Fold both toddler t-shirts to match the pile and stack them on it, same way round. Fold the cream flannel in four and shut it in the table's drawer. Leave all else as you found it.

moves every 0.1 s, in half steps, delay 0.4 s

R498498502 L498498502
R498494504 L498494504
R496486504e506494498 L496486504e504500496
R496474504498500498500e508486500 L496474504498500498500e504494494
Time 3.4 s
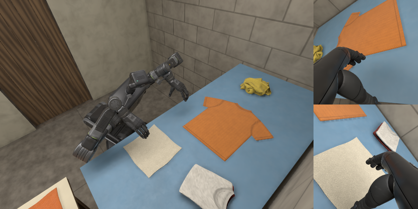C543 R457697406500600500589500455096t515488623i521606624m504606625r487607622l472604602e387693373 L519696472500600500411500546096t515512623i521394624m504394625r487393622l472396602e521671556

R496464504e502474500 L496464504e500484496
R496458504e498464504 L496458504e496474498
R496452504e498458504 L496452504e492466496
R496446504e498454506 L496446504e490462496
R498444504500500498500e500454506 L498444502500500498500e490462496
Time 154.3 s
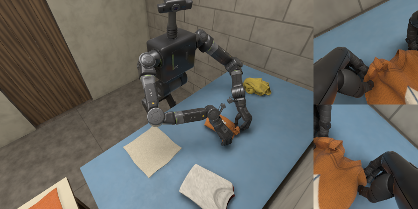C543 R582724402502599510572506431009t515534624i521557625m504558625r487555622l472555610e484671406 L610723422475595482442500582005t515466625i521448626m504443625r488445622l472442609e625676528

Rt500507500i500493499m500494500 Li500501500m500507499
Ri500495498m500496499 Lt501488497i499505499m501503498
Rt501511496i499492497 Lt501481494i499508497m501503497
Rt501519493i499489496m501495497 Lt502476492i499511495m501504496
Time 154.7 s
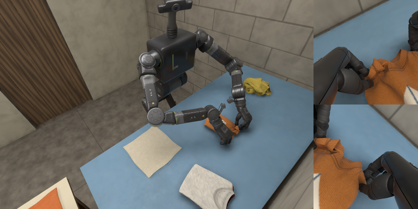C543 R582724402502599510572506431000t515537625i521553626m504552626r487547622l472549609e484671406 L610723422475595482442500582001t515465626i521450625m504447627r487452622l472449609e625676528

Rt502523491i499488495m501495497 Li499511496
Lm500506497
hold
hold
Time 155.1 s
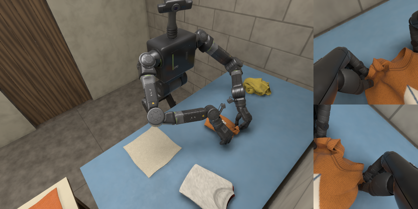C543 R582724402502599510572506431000t515536626i521550626m504549626r487547622l472549609e484671406 L609723422475595482442500582000t515464626i522450626m504447626r488453622l472451609e625676528

R492486496498500500500 L504486506500502498500
R488474492498498498500 L508476512500502496500
R484464491 L513464518500502494500
R482460491498498496500e480480485 L513462520502502494500
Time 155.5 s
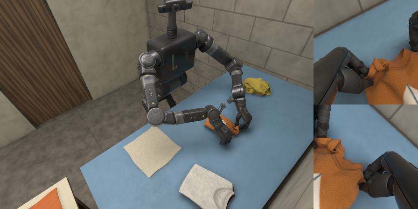C543 R582724402502599510572506431000t515539625i524551626m504549625r487547622l472549609e484671406 L609723422475595482442500582000t515463626i522449626m504447626r488453622l472451609e625676528

R480454491496500496500e477476483 L513454518502504494500
R482450493496500496500 L510452516502504492500
R484444496 L504444514502504492500
R488440500496498496500 L500442514502504492500
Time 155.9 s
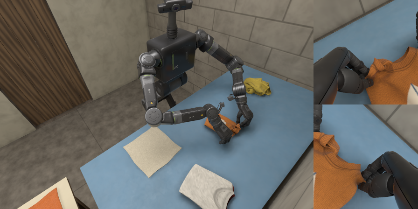C543 R579718400503600509573504431000t515539625i524551626m504549625r487547622l472549609e480669404 L612717424478596483443502582000t515463626i522449626m504447626r488453622l472451609e627674530

R488434502496498496500 L498434512502506490500e518466497
R488432504496498496500 L494432514502506490500e518464495
R488426506496498496500 L492426514504506490500
R488424508496498496500 L492426514504506490500
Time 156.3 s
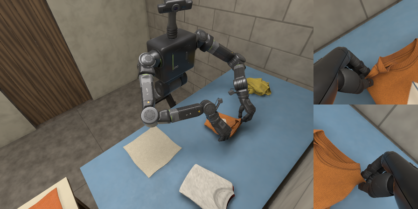C543 R576708399506600506573500431000t515539625i524551626m504549625r487547622l472549609e477664402 L614707427482597484446504584000t515463626i522449626m504447626r488453622l472451609e631669532

R488420508496498494500 L492420514502506488500
R488420506496498494500 L492418512502506488500
R490416506496498494500 L492416510502504490500
R494414504494498494500e504458486 L494416506500504490500
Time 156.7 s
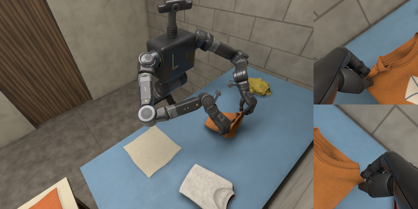C543 R575694400509600503574496433000t515539625i524552626m504549625r487547622l472549609e475659399 L613693430489598486449506586000t515463626i522449626m504447626r488453622l472451609e634662531

R498414504494500494500 L498416504496502492500
R498414502494500494500 L498414502492502494500
R500412502494500492500 L500414502492500494500e510460490
R498412500492500492500 L500412502490500494500e510456490
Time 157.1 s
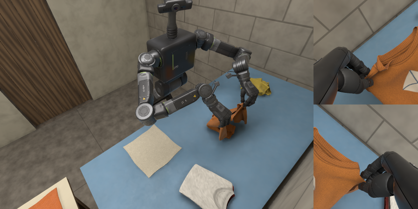C543 R573678401513599500574490434000t515539625i524552626m504549625r487547622l472549609e474653397 L612677432496599487453510588000t515463626i522449626m504447626r488453622l472451609e636656528

R500412500492500490500 L500414500490500494500
R500414500494500492500 L500414500490500494500
R502414498494500492500 L502414498492500494500
R502414496492500492500 L504414498492500494500
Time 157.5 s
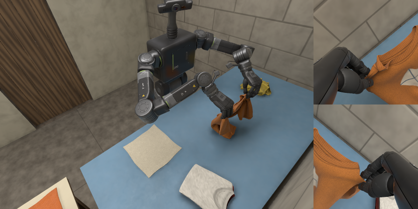C543 R573661401518598495573484434000t515539625i524552626m504549625r487547622l472549609e476645395 L612661431500598481454517587000t515463626i522449626m504447626r488453622l472451609e638648525

R502416496492500492500 L504416498492500496500
R504418496494500492500 L504420498490500496500
R504420494494498492500e510460498 L504420496490500494500
R504422494494498492500e506460498 L506422494492500494500
